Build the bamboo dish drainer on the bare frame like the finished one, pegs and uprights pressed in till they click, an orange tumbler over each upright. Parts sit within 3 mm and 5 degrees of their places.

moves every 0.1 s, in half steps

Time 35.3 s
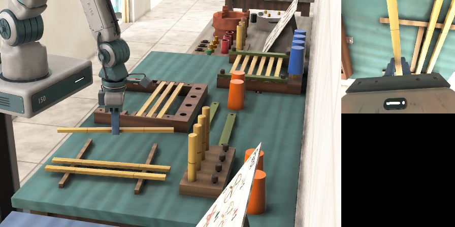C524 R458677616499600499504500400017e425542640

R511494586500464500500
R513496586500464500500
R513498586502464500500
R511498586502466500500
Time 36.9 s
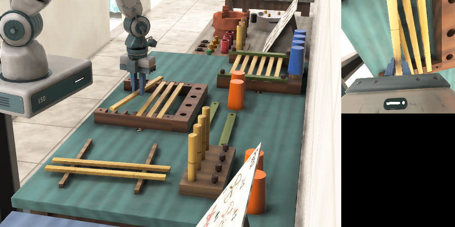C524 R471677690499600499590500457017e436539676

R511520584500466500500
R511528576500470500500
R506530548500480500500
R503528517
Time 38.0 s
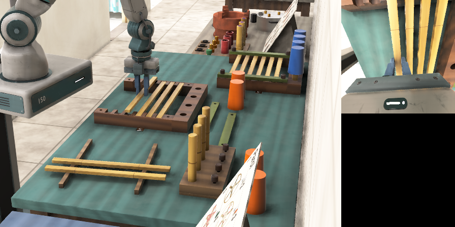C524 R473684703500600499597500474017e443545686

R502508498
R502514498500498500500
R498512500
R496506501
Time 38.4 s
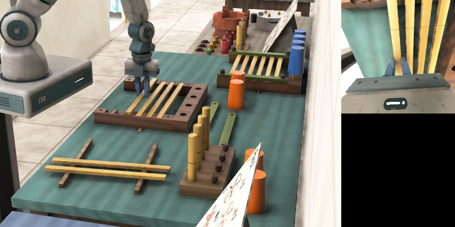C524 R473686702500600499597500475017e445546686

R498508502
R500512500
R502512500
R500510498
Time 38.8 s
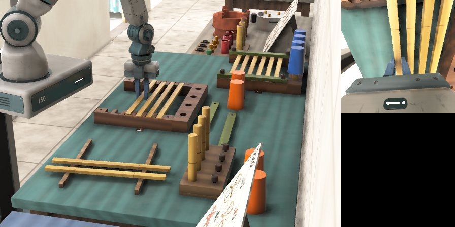C524 R473687703500600499597500475017e446547687

hold
hold
R500502500
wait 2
R500502500500500500510
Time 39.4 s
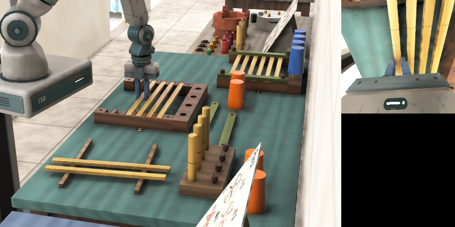C524 R473688703500600499597500475017e446547687

R500502500500500500507
hold
hold
R500498500
R500474500
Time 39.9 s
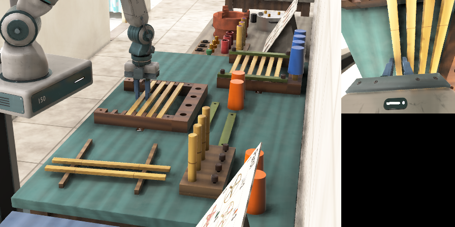C524 R473687703500600499597500475024e446547687

R499452494500502500500
R494454460500514500500
R491470425500528500500
R488482408500534500500
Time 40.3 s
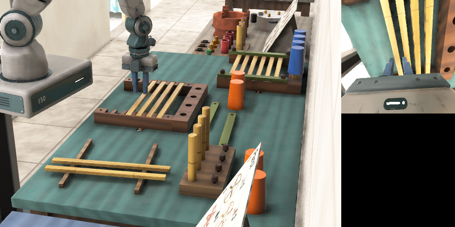C524 R472678694500600499594500465024e438540680

R487490405500536500512
R489496404500536500500
R489500404500536502500
R489500404500536502500
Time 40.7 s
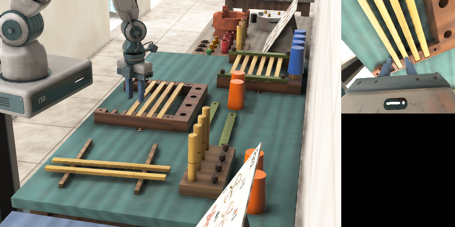C524 R469677674499600499581500441036e434538669

R489500404500536500500
R489500404500536500500
R489502404498536500500
R487504403498536500500
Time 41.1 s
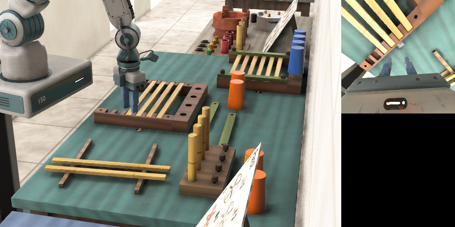C524 R465676650499600499559500419036e430538658

R487504405500536500500
R489504404500534500500
R489506404500534500500
R487508405500536500500
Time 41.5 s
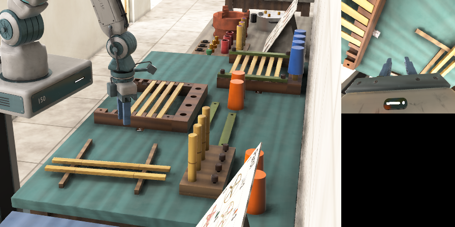C524 R462677630499600500535500406036e427540647

R489508406500536500500
R489508404498536500500
R489508404498536500500
R489512406500536500500
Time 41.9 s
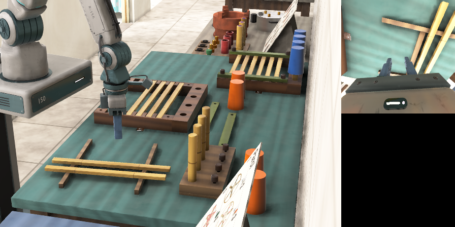C524 R459679609499600500509500400036e425543637

R487516403500536500500
R489524406500536500500
R491530416500532500500
R492532447498518500500
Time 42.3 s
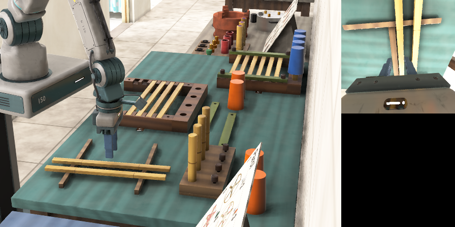C524 R456684590499600501484500401036e425551627

R498528481498506500500
R500516500
hold
hold
hold
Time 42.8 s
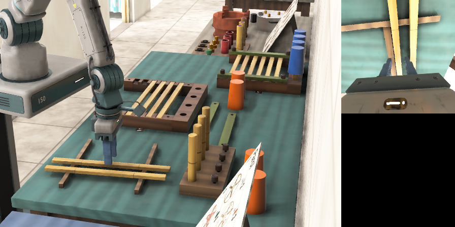C524 R456686590499600500483500401036e426553624

hold
R500520500
R500534500
R500530500
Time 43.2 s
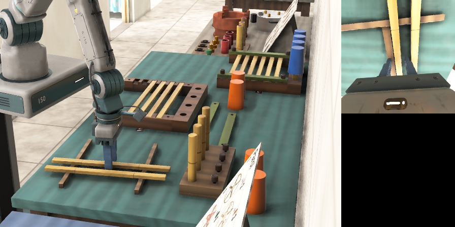C524 R456691590499600500483500401036e427556623

R500516500
R500506500
R500504500
R500504500500500500464
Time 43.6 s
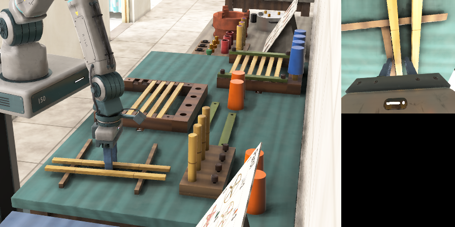C524 R456692590499600500483500401036e428557622

hold
hold
hold
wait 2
R500458500
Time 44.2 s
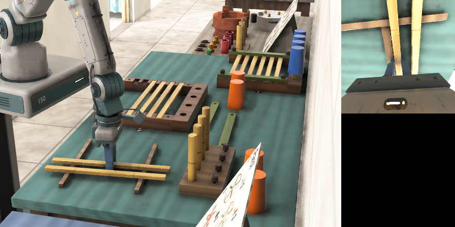C524 R456692590499600500483500401017e428557622

R500420508500498500500
R502426541500486500500
R503458576500472500500
R506480591500466502500
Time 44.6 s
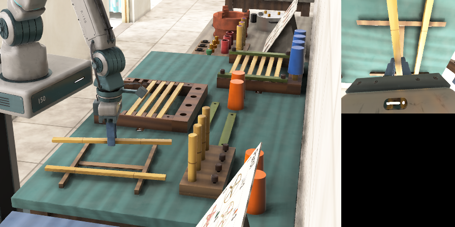C524 R457677600499600499497499400017e423546632

R505488597502464502500
R506494599502464500500
R505496597500464500500
R505496597500464500500
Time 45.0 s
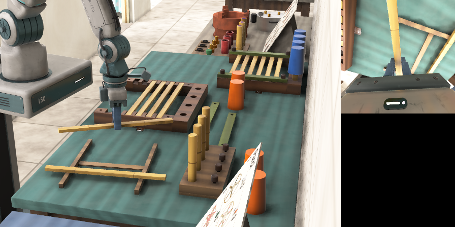C524 R458676622499600499524499403017e423540642

R504498599502464500500
R505500597502466500500
R505502597500466500500
R505502597500464500500
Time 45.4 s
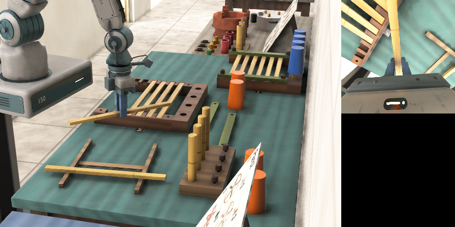C524 R460675640499600499546500411017e425537652

R505502597500464500500
R505502597500464500500
R504502599502464500500
R504504599502464500500
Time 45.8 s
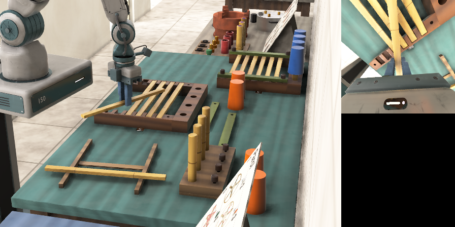C524 R462675664499600499571500430017e428536663

R505506595500466500500
R505508597500466500500
R504508599500464500500
R505510597502464500500
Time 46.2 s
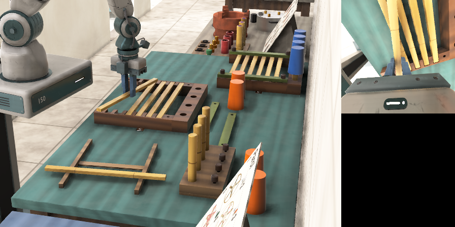C524 R463677685499600498587500451017e432536674

R503512597502464500500
R503520595500466500500
R505528587500468500500
R503532554500480500500
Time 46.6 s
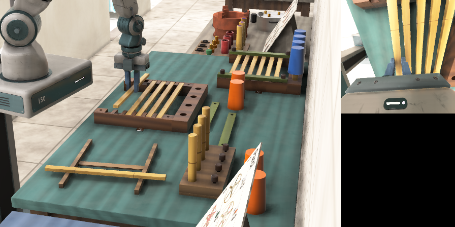C524 R465681704499600498597500474017e438540686

R501528516
R500516500
R500506498
hold
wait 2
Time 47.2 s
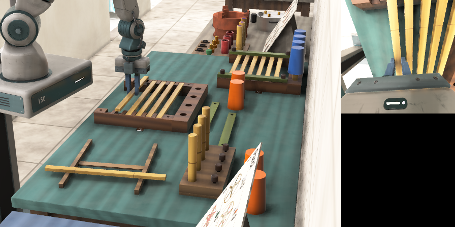C524 R465684705499600498597500475017e441543689

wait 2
R502508500
R502514500
R498512500
R494508501
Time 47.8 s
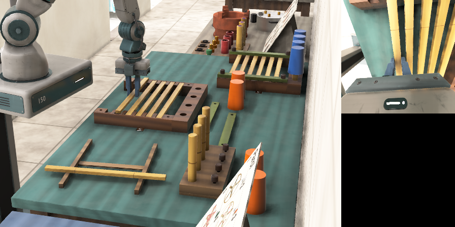C524 R465685705499600499597500475017e442544690

R498508500
R502510498
R502512500
R500512500
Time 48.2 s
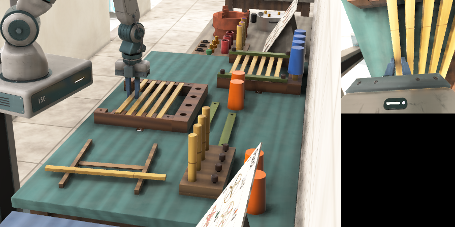C524 R465687705499600498597500475017e443545691

hold
hold
hold
R500502498500500500500
hold
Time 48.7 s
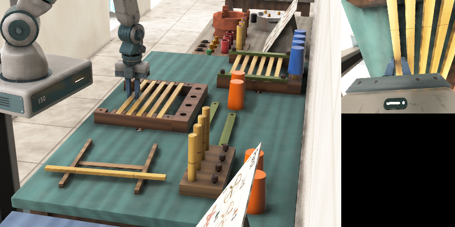C524 R465688705500600499597500475017e444545691

hold
hold
R500502500500500500510
R500502500500500500507
hold
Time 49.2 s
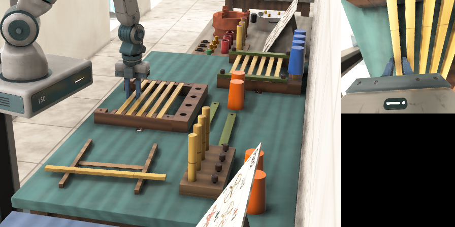C524 R465688705500600499597500475024e444545691

hold
R500488500
R500462500
R497450475500508500500
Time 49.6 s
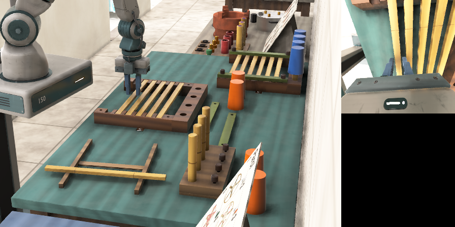C524 R465682704500600499597500474024e441543689

R495460436500522500500e461466451
R495476407500530500500
R495488395500534500500
R491494392500536500512
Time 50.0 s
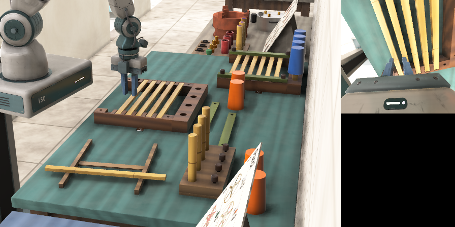C524 R463677684500600499588500452026e434537677

R491496392500536500500
R493498392500536500500
R493500392500536500500
R493502392500536500500
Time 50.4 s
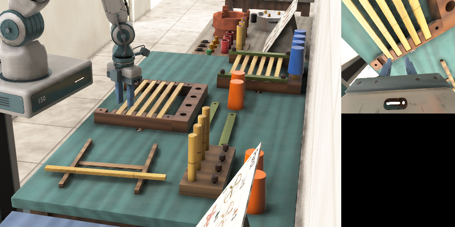C524 R461676664499600500574500433036e429536663

R493502392500536502500
R493502392498536502500
R493504392498536500500
R493506394500536500500
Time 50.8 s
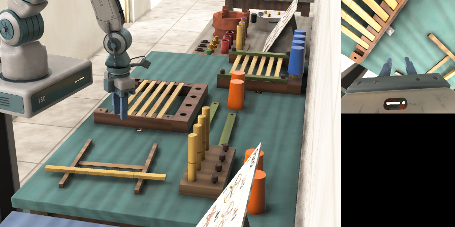C524 R459677638499600500550500413036e426538651

R493506392500536500500
R493506392498536500500
R491506394498536500500
R493508392500536500500
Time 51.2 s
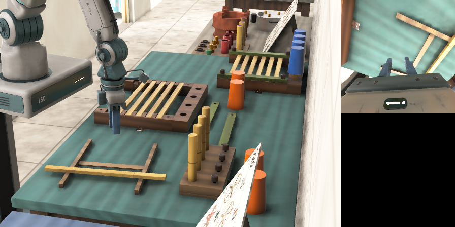C524 R457677618499600500528500404036e423541639

R493510392500536500500
R493510392500536500500
R493512394498534500500
R493518396498534500500
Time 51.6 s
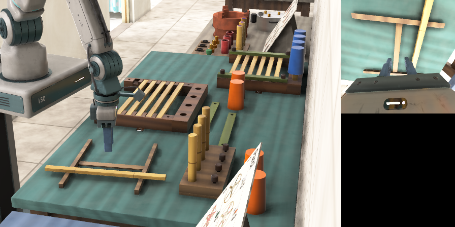C524 R454680592499600500498500400036e421547628

R492528398500534500500
R495532423500526500500
R497532463
R499522494
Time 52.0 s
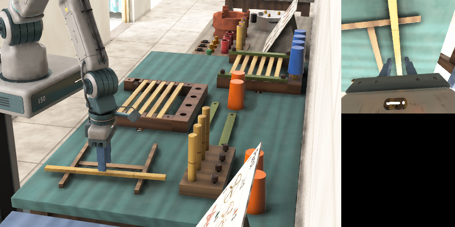C524 R453686578499600501483501401036e422556619

R500510502498500500500
hold
hold
R502502500
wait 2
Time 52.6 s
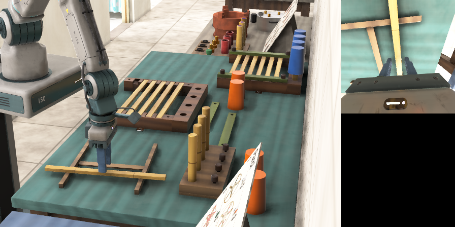C524 R453687579499600500483500401036e423557619

hold
R500518500
R500534500
R500532500
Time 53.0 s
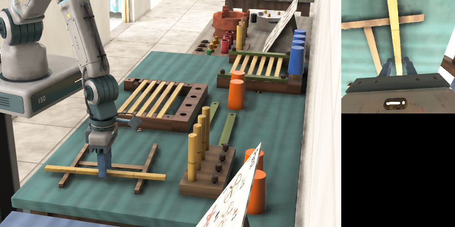C524 R453690579499600500483500401036e424559617

R500516500
R500506500
R500504500
R500504500500500500464
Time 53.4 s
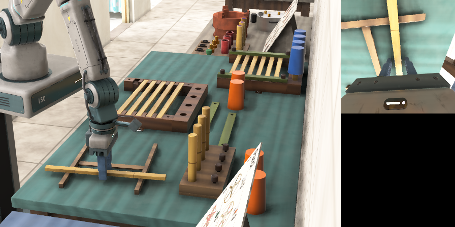C524 R453692578499600500483500401036e424560617

hold
hold
hold
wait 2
R500458500
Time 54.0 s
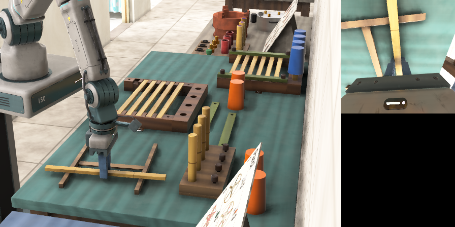C524 R453691579499600500483500401017e424560617

R503418507500498500500
R510426541500488500500
R521460576500476500500
R526482593500468500500
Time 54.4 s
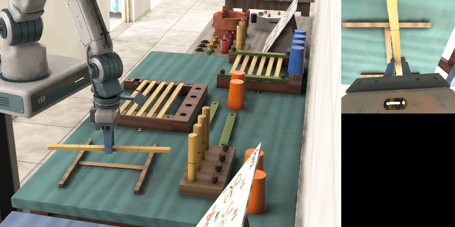C524 R457678589499600500495499400017e421549626

R523488599500468500500
R520492600502468500500
R518496600502466500500
R516498599500466500500
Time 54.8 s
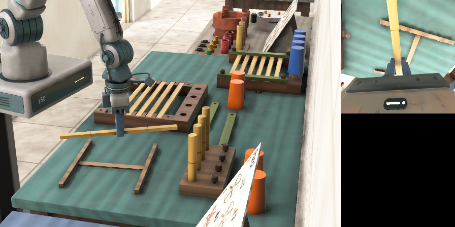C524 R461676611499600500521500402017e423543636

R512498600500468500500
R510498600500468500500
R508500600500468500500
R506500599502468500500
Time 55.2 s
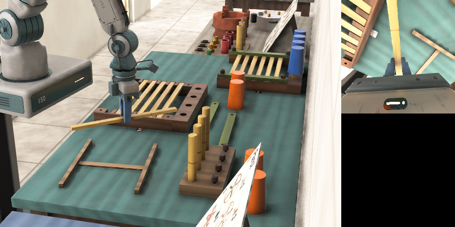C524 R464675630499600499541499409017e426539646

R504500599502466500500
R500502600500466500500
R498504600500468500500
R496504599500468500500
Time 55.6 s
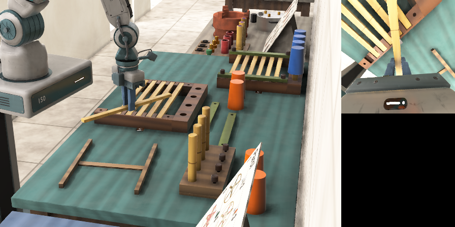C524 R465675654499600499565500424017e428537657

R492504598502468500500
R488504600502468500500
R488506600500468500500
R486506599500466500500
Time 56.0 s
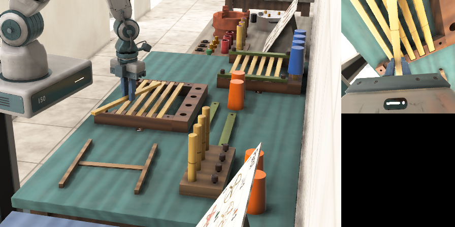C524 R463676676500600499582500442017e431536668

R482508600500466500500
R478510600500468500500
R478512600500468500500
R476520595502468500500
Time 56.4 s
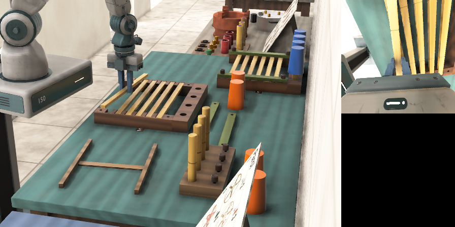C524 R460677695500600498592499461017e433536683

R474528587502472500500
R483530554500482500500
R494528517
R500518498
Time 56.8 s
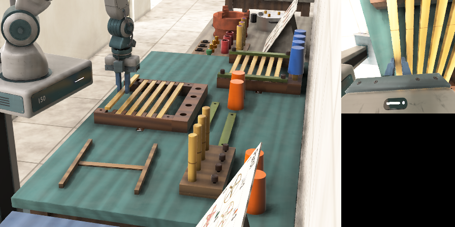C524 R456684707500600499597500475017e437540694

hold
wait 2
R500502500
hold
hold
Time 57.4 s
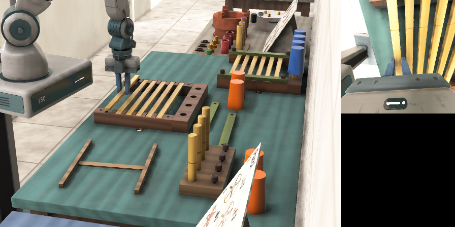C524 R457684707500600499597500475017e437541694

R502508500
R502514500
R500514502
R496508501
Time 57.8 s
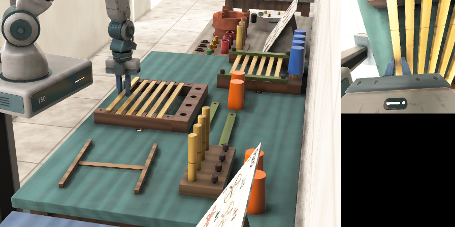C524 R457686707500600499597500475017e439542695

R496508499
R500510498
R502512500
R502510500
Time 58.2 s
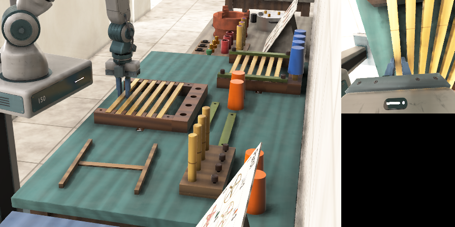C524 R457687707500600499597500475017e440543697

R500506500
hold
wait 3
R500502500500500500510
R500502500500500500507
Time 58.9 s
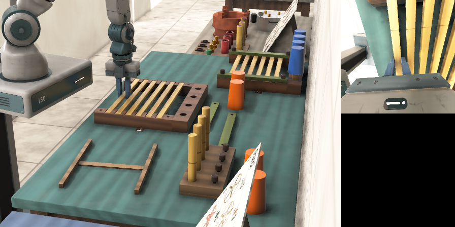C524 R457688707500600499597500475017e440544697

hold
hold
R500488500
R500462500
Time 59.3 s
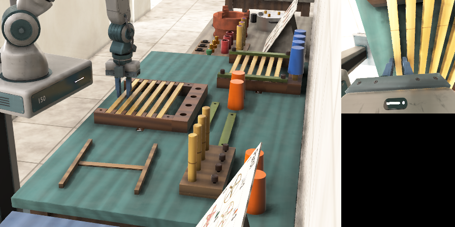C524 R457687707500600499597500475024e440543696

R518448493
R551454480
R578468469e501496443
R589480463
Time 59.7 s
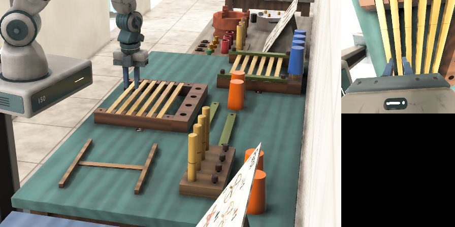C524 R466677703500600499597500475024e436538685

R589488463500500500522
R592494462
R592498462
R591498464
